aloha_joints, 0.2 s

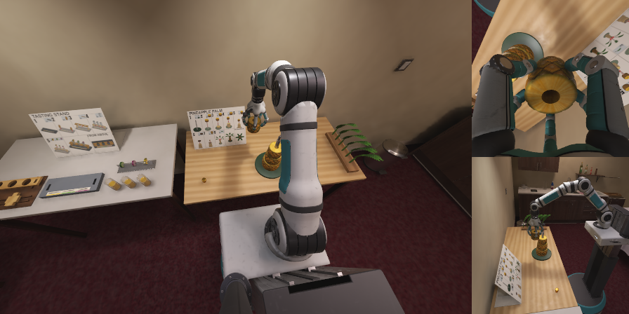R joints 3 40 82 1 60 9, 672 -29 1128, -4 1 -100, 98 -21 -4, 74, tips 0 -46 146, 45 -14 146, 27 36 146, -26 36 147, -43 -14 146. Torso joints 852. Base. Camera 14 177 1786, 55 -8 -83, -14 -99 0
[0.051, 0.702, 1.429, 0.009, 1.052, 0.158, 0.47, 0.000, -0.046, 0.146, 0.045, -0.014, 0.146, 0.027, 0.036, 0.146, -0.026, 0.036, 0.147, -0.043, -0.014, 0.146, 0.852, 0.000, 0.000, 0.000]

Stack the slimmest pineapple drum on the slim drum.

[0.125, 0.620, 1.483, 0.006, 1.082, -0.072, 0.38, 0.000, -0.028, 0.141, 0.019, -0.006, 0.138, 0.012, 0.016, 0.138, -0.011, 0.016, 0.138, -0.020, -0.006, 0.138, 0.852, 0.000, 0.000, 0.000]
